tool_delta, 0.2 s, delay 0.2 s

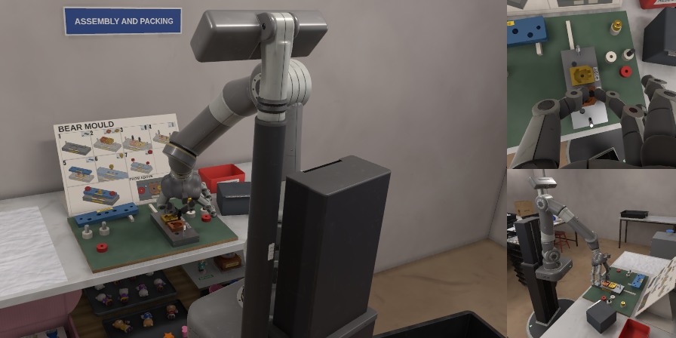R -178 718 1398, -9 87 48, 95 -7 29, 5, tips 0 -15 175, 30 95 176, 0 13 177, -30 98 175. Base. Camera 812, 2 38 92, 100 -6 0

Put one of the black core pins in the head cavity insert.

R490494500503500498495t500519491i500499500m500471484r500497501 B500500500
